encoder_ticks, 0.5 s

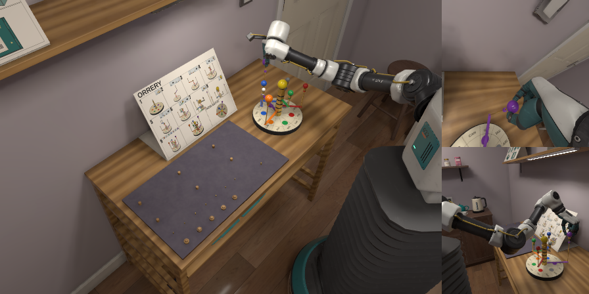R joints 29 54 81 13 -102 70, 413 -669 1017, 0 0 -100, 1 -100 0, 15, tips 15 25 124, 15 65 125, 6 45 63, -10 42 56, -22 42 51. Torso joints 353. Base. Camera 648 613 1902, -2 -67 -75, -100 3 0
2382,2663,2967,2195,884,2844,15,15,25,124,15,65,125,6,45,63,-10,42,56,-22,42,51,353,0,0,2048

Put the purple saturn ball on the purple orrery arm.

2358,2667,2970,2204,899,2859,0,16,39,120,17,52,121,6,45,62,-11,43,56,-22,42,51,353,0,0,2048
